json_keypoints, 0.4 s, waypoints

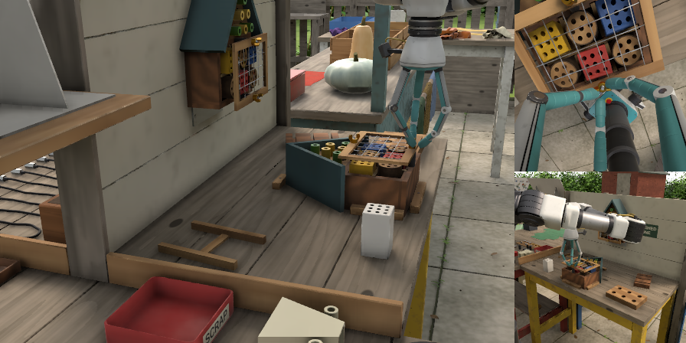R 326 -238 976, 0 1 -100, -98 -19 0, 13, tips 0 -8 198, 21 2 200, -8 5 199. Base. Camera 738 820 1310, -9 -94 -34, -99 10 -2
{"arm": {"points": [325.7, -238.7, 1096.1, 342.1, -234.9, 976.1, 309.4, -241.3, 976.1], "thumb": [0.0, -8.0, 198.2], "index": [21.4, 2.4, 200.4], "middle": [-8.3, 4.8, 198.6]}, "base": [0.0, 0.0, 0.000]}

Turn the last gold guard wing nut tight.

{"arm": {"points": [330.1, -242.8, 1094.1, 340.4, -244.6, 974.1, 320.6, -241.6, 974.0], "thumb": [0.0, -12.0, 199.1], "index": [9.2, 5.6, 198.4], "middle": [-9.3, 5.2, 198.8]}, "base": [0.0, -0.3, 0.000]}
